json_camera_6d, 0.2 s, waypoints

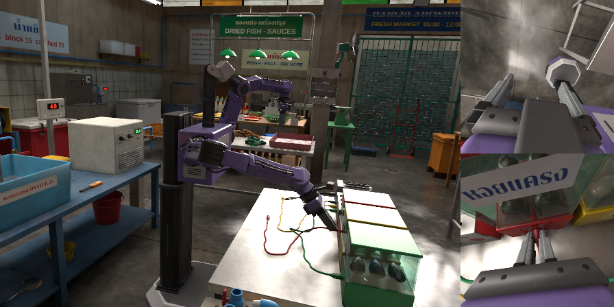R 371 264 1184, 59 81 -1, -29 20 -94, 13. L 313 -183 1945, -4 97 22, -25 20 -95, 94. Base. Camera 1357, 5 -97 -22
{"right": {"position": [0.371, 0.264, 1.184], "rotation": [0.756, -0.551, -0.353, -0.290, 0.202, -0.936], "gripper": 0.013}, "left": {"position": [0.313, -0.183, 1.945], "rotation": [0.966, 0.099, -0.239, -0.255, 0.205, -0.945], "gripper": 0.094}, "base": [0.000, 0.000, 0.000]}

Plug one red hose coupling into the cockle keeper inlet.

{"right": {"position": [0.386, 0.266, 1.179], "rotation": [0.737, -0.578, -0.351, -0.290, 0.198, -0.936], "gripper": 0.000}, "left": {"position": [0.316, -0.181, 1.945], "rotation": [0.966, 0.103, -0.238, -0.255, 0.205, -0.945], "gripper": 0.094}, "base": [0.000, 0.000, 0.000]}
